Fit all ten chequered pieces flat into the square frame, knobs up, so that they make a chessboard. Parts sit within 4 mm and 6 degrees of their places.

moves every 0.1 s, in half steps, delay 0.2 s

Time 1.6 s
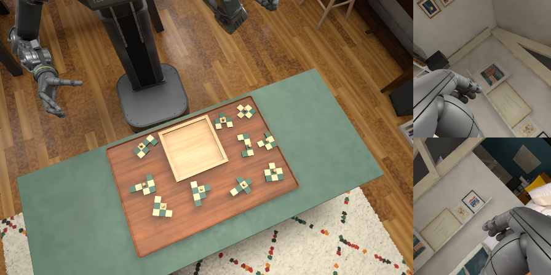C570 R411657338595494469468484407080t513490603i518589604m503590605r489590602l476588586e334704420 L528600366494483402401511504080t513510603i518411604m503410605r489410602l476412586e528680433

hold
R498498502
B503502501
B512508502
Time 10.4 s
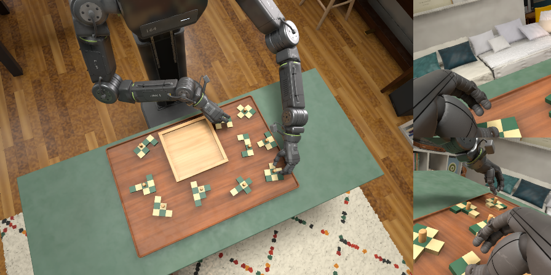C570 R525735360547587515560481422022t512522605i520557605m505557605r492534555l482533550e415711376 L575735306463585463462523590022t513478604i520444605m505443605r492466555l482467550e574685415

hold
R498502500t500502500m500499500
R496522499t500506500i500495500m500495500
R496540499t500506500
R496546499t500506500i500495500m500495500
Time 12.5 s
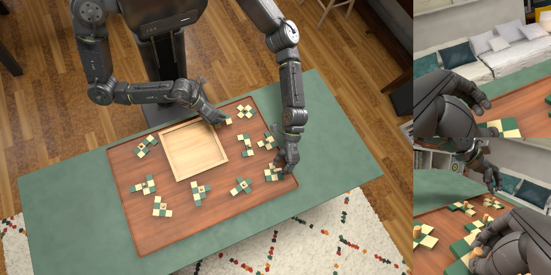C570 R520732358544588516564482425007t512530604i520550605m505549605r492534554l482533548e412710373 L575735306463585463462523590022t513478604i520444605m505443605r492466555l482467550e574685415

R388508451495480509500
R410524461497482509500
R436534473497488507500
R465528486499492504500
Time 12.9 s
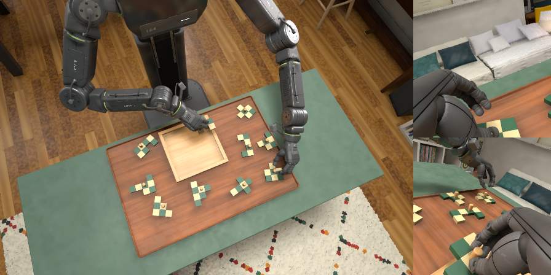C570 R500731349536591519574484434007t512530604i520550605m505549605r492534554l482533548e392697361 L575735306463585463462523590022t513478604i520444605m505443605r492466555l482467550e574685415

R484516493
hold
hold
R498500502
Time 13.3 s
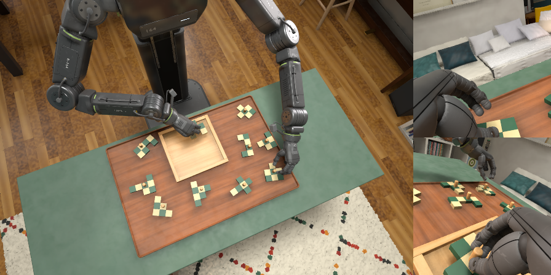C570 R496735347534592520576485437007t512530604i520550605m505549605r492534554l482533548e388694360 L575735306463585463462523590022t513478604i520444605m505443605r492466555l482467550e574685415

hold
hold
hold
R501498504
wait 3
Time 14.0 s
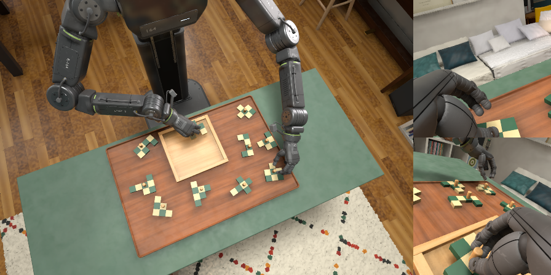C570 R496735347534592520576485437007t512530604i520550605m505549605r492534554l482533548e388694360 L575735306463585463462523590022t513478604i520444605m505443605r492466555l482467550e574685415

R498506502497504505500
R498510500493510507500
R498516500
R498520502
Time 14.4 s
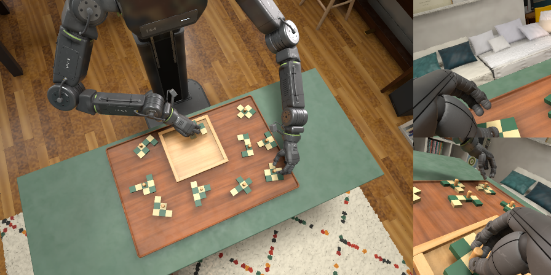C570 R496736347533593519576486436007t512530604i520550605m505549605r492534554l482533548e388694360 L575735306463585463462523590022t513478604i520444605m505443605r492466555l482467550e574685415

R498520502
R498516500
R498514500
R498512502
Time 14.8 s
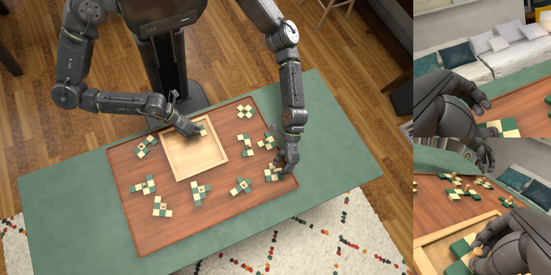C570 R496739347532593516574486434007t512530604i520550605m505549605r492534554l482533548e390697363 L575735306463585463462523590022t513478604i520444605m505443605r492466555l482467550e574685415

R497510505
R497506507
R497504505t501502499
R498502502
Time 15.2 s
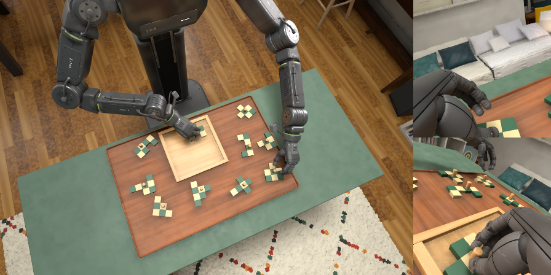C570 R496741347532593516574486434007t512530604i520550605m505549605r492534554l482533548e390697363 L575735306463585463462523590022t513478604i520444605m505443605r492466555l482467550e574685415

hold
hold
Rt501502500 L498520498t500497500i500502500m500503500
R498498502t500501500i500499500 L497540496t500495500i500505500m500505500
R498496502t500499500i500501500m500501500 L497546496m500505500
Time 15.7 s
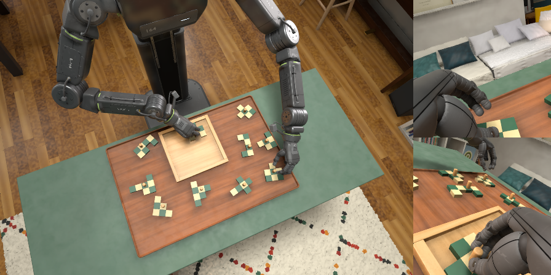C570 R496742347532593516574486434007t512530604i520550605m505549605r492534554l482533548e390697364 L575735306463585463462523590022t513478604i520444605m505443605r492466555l482467550e574685415

R498492500i500502500m500502500 L498538498t500496500i500505500m500505500
R498474502t500498500i500502500m500503500 L498524500t500496500i500505500m500505500
R498450500500502500500t500497500i500503500m500503500 Lt500496500i500505500m500505500
R496422499502506498500t500494500i500505500m500505500l500500501 L498504502t500498500i500505500m500501500
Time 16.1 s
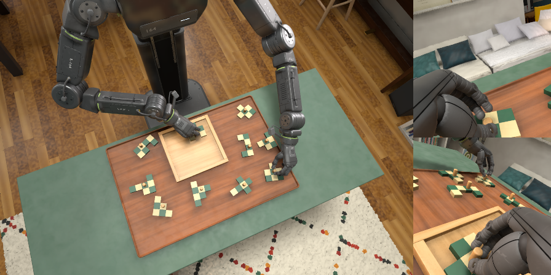C570 R496741347532593516574486434009t512529604i520552605m505550605r492534554l482533548e389697364 L575742305463585463462523590012t513473604i520449605m505449605r492466555l482467550e571687412

R488404492501510496500m500505500r500500501 Li500501499m500502499
R472400479503512495500t500496500 Lt500498499r500500499l500500499
R455408461503514493500r500500502l501500501 Lr500500498
R433436443503514493500r500500501 Ll500500498
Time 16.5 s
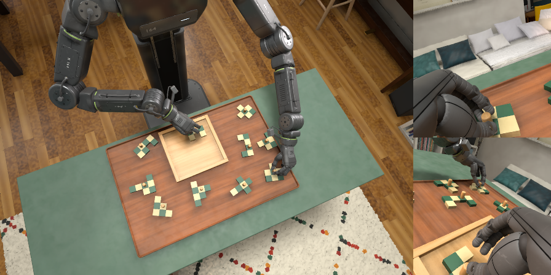C570 R495728346534593515571485431020t512523604i520557605m505556605r492534554l482533549e387694361 L575743305463585463462523590007t513472605i520452605m505451606r492466555l482467550e570688412

R418466429503516493500e425428491 L498494502e506492499
R409486421503516493500 L498472502
R406494417503516493500 L494448503
R406498417503516493500 L472426505502498498500
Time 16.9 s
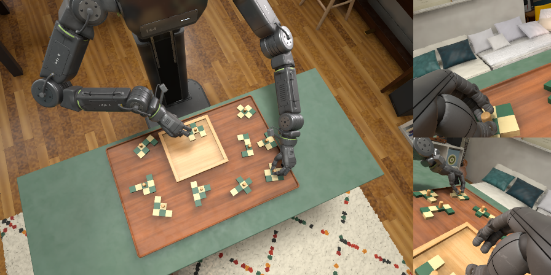C570 R486718338538592514565485426022t512522604i520557606m505557605r492534555l482533550e379686359 L575743305463585463462523590008t513472604i520452605m505452605r492466554l482467548e570688412

R407498419501516494500 L446420507502494498500
R406500417501516494500 L412438509502490498500
R406500417501514494500 L388464510502488498500
R408500419501514494500 L373484508502486498500
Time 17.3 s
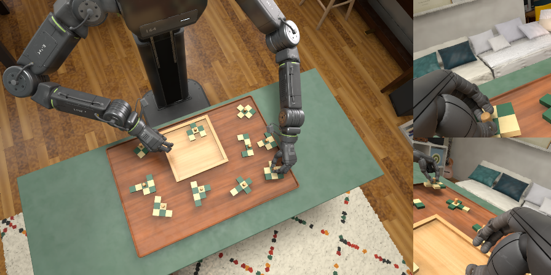C570 R470717323542590512558484420022t512522604i520557606m505557605r492534555l482533550e367673360 L571733305464586463462522590008t513472604i520452605m505452605r492466554l482467548e575684416

R413498424501514494500 L370492509502486498500
R426498436499514494500 L370496509502486498500
R442498449499510496500 L370498511502488498500
R464498470 L368498511502488498500
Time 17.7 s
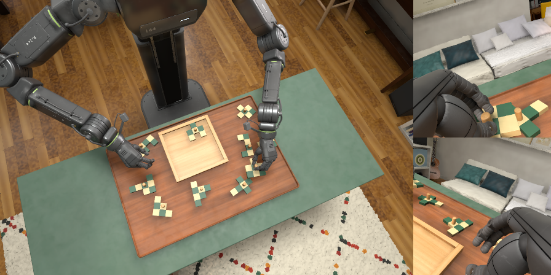C570 R455718309547588510550482415022t512522604i520557606m505557605r492534555l482533550e361662361 L551729307468587462456522587008t513472604i520452605m505452605r492466554l482467548e567694418

L368498511504488497500
R496498499500502500500 L366498511504488497500
L366498511504488497500e405530478
L366498511502488500500e404522476
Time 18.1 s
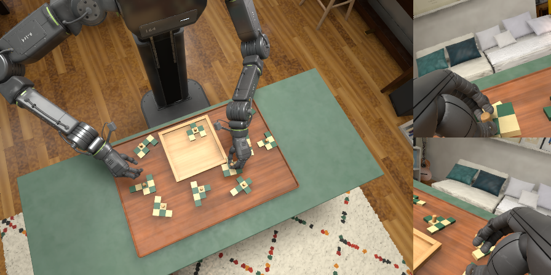C570 R447717302549587507546481413022t512522604i520557606m505557605r492534555l482533550e359657361 L528729308472588461450521584008t513472604i520452605m505452605r492466554l482467548e552703417

L368498511502488500500
L372504510502490500500
L378512511504490497500e416502474
L404526509504492497500e446494473
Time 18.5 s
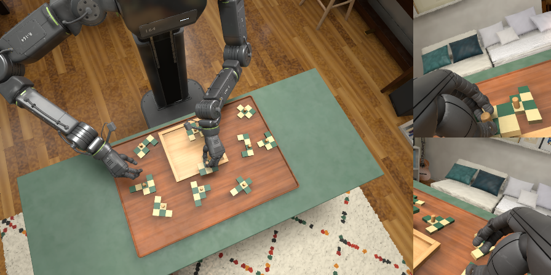C570 R447717302549587507546481413022t512522604i520557606m505557605r492534555l482533550e359657361 L503729309476589461443520580008t513472604i520452605m505452605r492466554l482467548e531708412

L436534507502494498500e475492474
L468528504e491494483
Le498496490
hold
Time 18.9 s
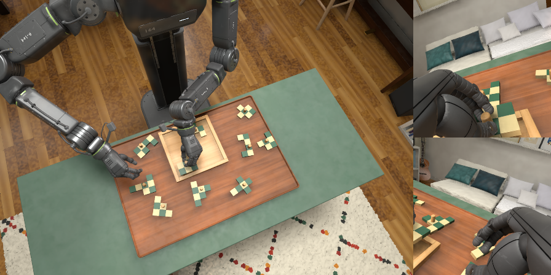C570 R447718302549587507546482413022t512522604i520557606m505557605r492534555l482533550e359657361 L487734310480590461440520577008t513472604i520452605m505452605r492466554l482467548e525708408

hold
hold
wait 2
R505500503 L505500503
hold
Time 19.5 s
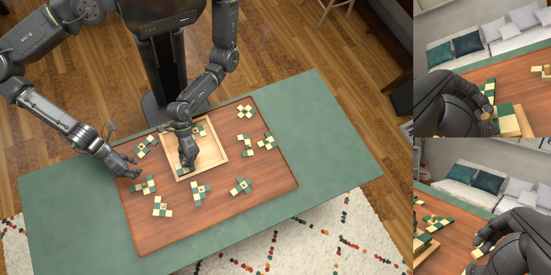C570 R447718302549587507546482413022t512522604i520557606m505557605r492534555l482533550e359657361 L486735310480590462440519577008t513472604i520452605m505452605r492466554l482467548e525707408

hold
hold
hold
L501504506496498501500
L502510510492496501500
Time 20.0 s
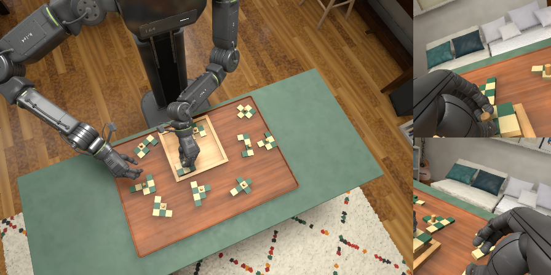C570 R447718302549587507546482413022t512522604i520557606m505557605r492534555l482533550e359658361 L487735310479590462440519577008t513472604i520452605m505452605r492466554l482467548e525708408

L502514510492496501500
L501516508
L501514504
L500514502
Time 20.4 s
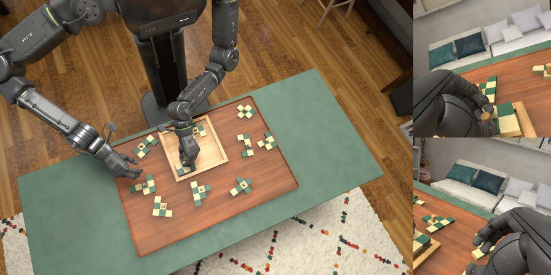C570 R447718302549587507546481413022t512522604i520557606m505557605r492534555l482533550e359658361 L487737311480588458438522575008t513472604i520452605m505452605r492466554l482467548e525709410

L500512502
L500512502
L500508502
L500506500
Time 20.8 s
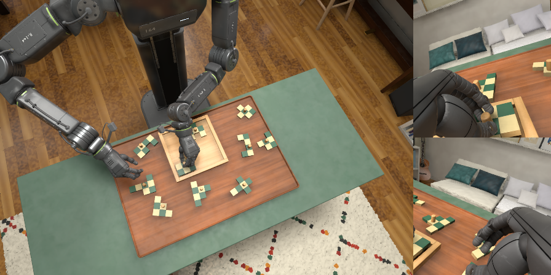C570 R447718302549587507546482413022t512522604i520557606m505557605r492534555l482533550e359658361 L487740311480588458438522575008t513472604i520452605m505452605r492466554l482467548e524709411

L502504498
L502502498
L502500498
hold
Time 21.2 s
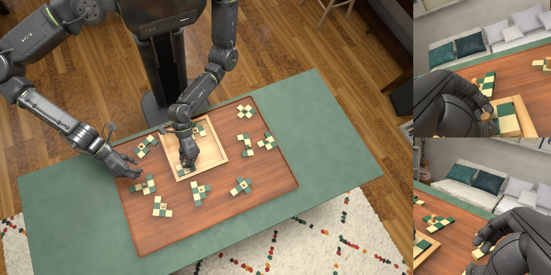C570 R447718302549587507546481413022t512522604i520557606m505557605r492534555l482533550e359658361 L487741311480588458438522575008t513472604i520452605m505452605r492466554l482467548e524709411

hold
hold
hold
Lt500499500m500501500
L501496504t500501500i500499500m500499500
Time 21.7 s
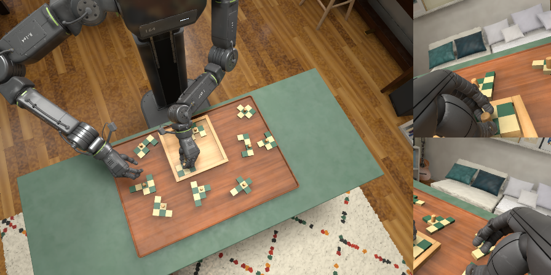C570 R447718302549587507546481413022t512522604i520557606m505557605r492534555l482533550e359658361 L487741310480588458438522575008t513472604i520452605m505452605r492466554l482467548e524709410

L501492504t500502500i500498500m500498500
L505472503t500502500i500497500m500498500
R505498503 L513456506500498500500t500503500i500497500m500497500
R525498502500502500500 L547458516500492500500t500505500i500494500m500493500r500500501l500500501e532502511
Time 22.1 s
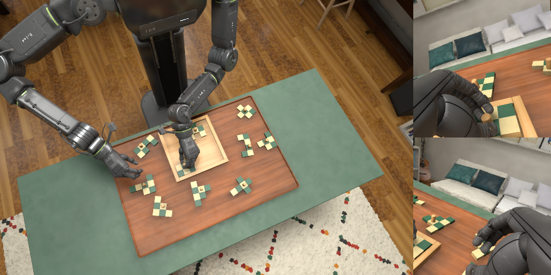C570 R447718302549587507546481413022t512522604i520557606m505557605r492534555l482533550e359658361 L487740310480588458438522575011t513474604i520450605m505450606r492466554l482467548e524709410

R553498499500504500500 L586474529498486500500t500503500e552506529
R582498496498508500500 L616488538498480502500t500502500r500500502e565508545
R606498493498510498500 L627496543498478502500l501500501e566506553
R620496491498512498500 L632498544500478502500e566504553
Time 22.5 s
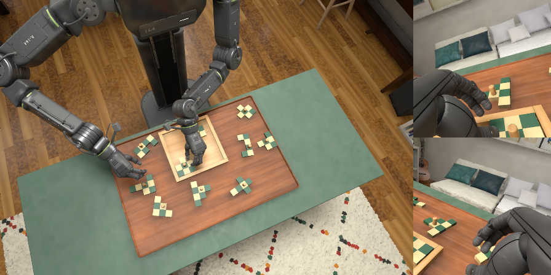C570 R454718301549587507544482412022t512522604i520557606m505557605r492534555l482533550e363664359 L498734314482588456433522571021t513478604i520444605m505443606r492467555l482467549e531709415

R626496488498512498500 L630500544500478502500e564500554
R628496488498512498500 L630500544498478502500e562496554
R628496490498512498500 L630500544498478502500i500499501e560492554
R630498489498512498500 L630498544498478500500e558488553
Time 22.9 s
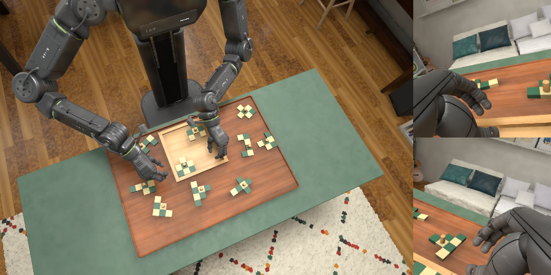C570 R472718299550587503539481410022t512522604i520557606m505557605r492534555l482533550e373678356 L518734320486588454425521563022t513478604i520444605m505443606r492467556l482467550e540710422

R630498491496512499500 L632498544498478500500e558484551
R630498491496512499500 L632498544498478500500e555482549
R630498491498512498500e633534483 L630500544498478502500e553478548
R630498491498512498500e634522487 L625500543500478502500e548478544
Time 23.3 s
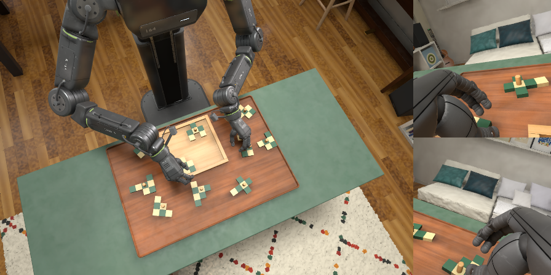C570 R497718297551586498532479407022t512522604i520557606m505557605r492534555l482533550e399693351 L543734329492587452417520551022t513478604i520443606m505443606r492467556l482467550e553707434

R630498489498512498500 L619504540500478502500e541476539
R628498490496512499500 L599510533498482500500e532482531
R626502490496512499500 L576516527498486500500
R622516491496512499500 L544514517
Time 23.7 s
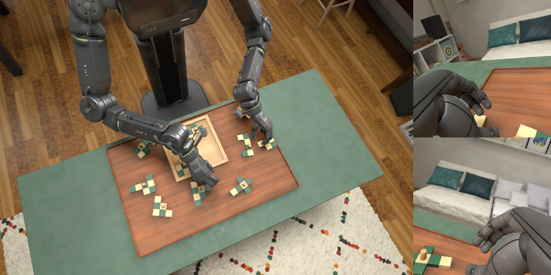C570 R520718295551586494525478406022t512522604i520557606m505557605r492534555l482533550e422696350 L564735335496587451411519541022t513478604i520443606m505443606r492467556l482467550e560703441

R614536492498512498500
R590566494498512498500
R562586497498510498500e587484523
R533588500498508498500e557486512
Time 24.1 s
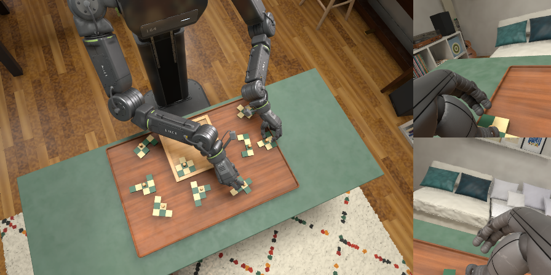C570 R540723293551585489518477404022t512522604i520557606m505557605r492534555l482533550e444694353 L570737337498587450409519538022t513478604i520443606m505443606r492467556l482467550e562703443

R512574500498506498500e535486504
R500546500e520492498
R498522500
hold
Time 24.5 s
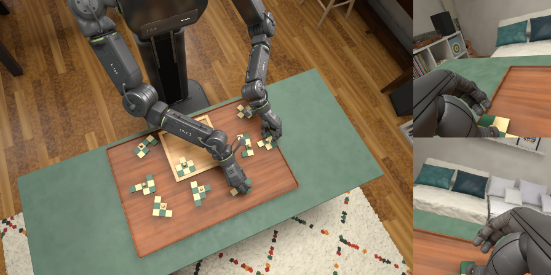C570 R544736292551585486514476404022t512522604i520557606m505557605r492534555l482533550e451692354 L570737337498587450409519537022t513478604i520443606m505443606r492467556l482467550e562703443

hold
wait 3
R494498501
R492498499 L496498501
hold
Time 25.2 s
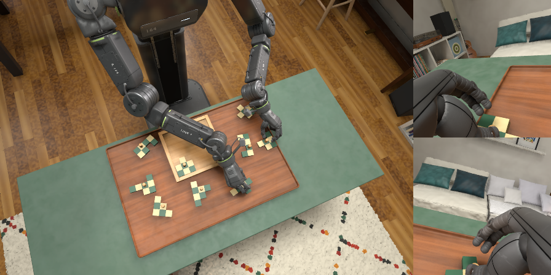C570 R544737292551585486514476404022t512522604i520557606m505557605r492534555l482533550e452692354 L570737337498587450409519537022t513478604i520443606m505443606r492467556l482467550e562703443

hold
L496498501
R498498500
hold
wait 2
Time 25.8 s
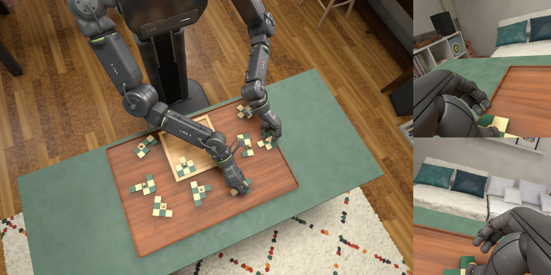C570 R544737292551585486514476404022t512522604i520557606m505557605r492534555l482533550e451692354 L569737337498587450409519537022t513478604i520443606m505443606r492467556l482467550e562703443

Re511508516
Re515516530
R496498503e521518537
Re517514529
hold
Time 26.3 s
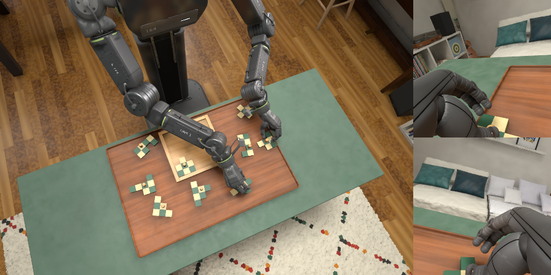C570 R544737292551585486514476404022t512522604i520557606m505557605r492534555l482533550e452693356 L569737337498587450409519537022t513478604i520443606m505443606r492467556l482467550e562703443

hold
hold
hold
R498514500t501502500i500496500m500498500
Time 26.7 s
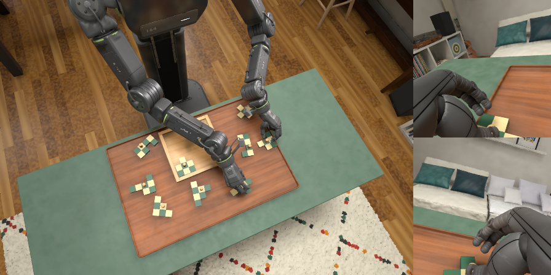C570 R544737292551585486514476404022t512522604i520557606m505557605r492534555l482533550e454695360 L569737337498587450409519537022t513478604i520443606m505443606r492467556l482467550e561703443

R498528502t501504500i500494500m500496500e507490493
R498534502t500504500i500494500m500496500e508488488
R496530501t500504500i499494499m500496500e506488489
R496520501t500503500i499494499m500496500e506490491
